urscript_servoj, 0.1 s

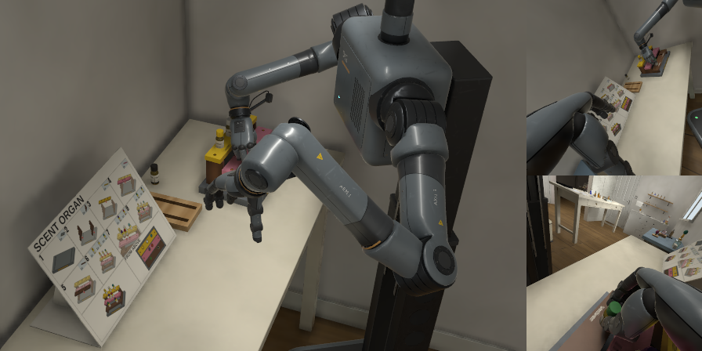R joints -27 52 1 109 92 -77 -69, 273 -355 103, -26 11 -96, 32 95 2, 16, tips 17 29 123, 25 61 126, 6 62 125, -14 43 56. L joints 7 59 22 127 101 -99 -28, 431 303 453, 1 0 -100, -36 93 -1, 96, tips 17 13 122, 29 -106 123, 6 -107 125, -18 -107 121. Torso joints 857. Base. Camera 619 1311 1308, -18 -79 -59, -98 19 4
servoj([-0.4687, 0.9162, 0.0179, 1.9021, 1.5974, -1.3406, -1.2039]) # right
rq_move(213) # right
set_thumb([0.017, 0.029, 0.123]) # right
set_index([0.025, 0.061, 0.126]) # right
set_middle([0.006, 0.062, 0.125]) # right
set_ring([-0.014, 0.043, 0.056]) # right
servoj([0.1261, 1.0242, 0.3896, 2.2228, 1.7598, -1.7297, -0.4916]) # left
rq_move(0) # left
set_thumb([0.017, 0.013, 0.122]) # left
set_index([0.029, -0.106, 0.123]) # left
set_middle([0.006, -0.107, 0.125]) # left
set_ring([-0.018, -0.107, 0.121]) # left
set_torso([0.857])
set_base([0.000, 0.000, 0.0000])

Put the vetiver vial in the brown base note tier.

servoj([-0.4766, 0.9217, 0.0291, 1.9164, 1.6031, -1.3450, -1.1951]) # right
rq_move(204) # right
set_thumb([0.017, 0.028, 0.123]) # right
set_index([0.025, 0.062, 0.125]) # right
set_middle([0.006, 0.063, 0.125]) # right
set_ring([-0.013, 0.042, 0.057]) # right
servoj([0.1256, 1.0240, 0.3907, 2.2232, 1.7603, -1.7301, -0.4917]) # left
